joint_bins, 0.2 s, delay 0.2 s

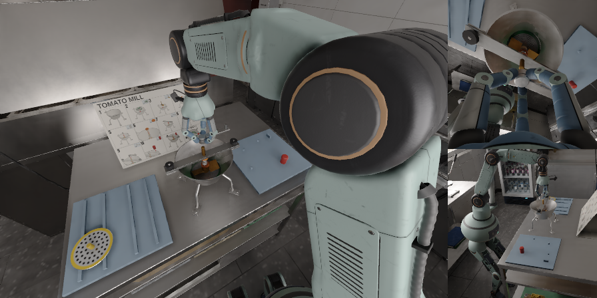R joints -16 14 79 -2 81 97, 462 134 269, -5 0 -100, 16 -99 -1, 18, tips 0 -17 146, 13 8 145, -16 9 146. Torso joints 243. Base. Camera 52 187 632, 67 -20 -71, -29 -96 0

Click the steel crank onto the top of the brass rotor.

128 129 131 128 123 128 5 128 128 128 128 128 128 128 128 128 128 128 128 128
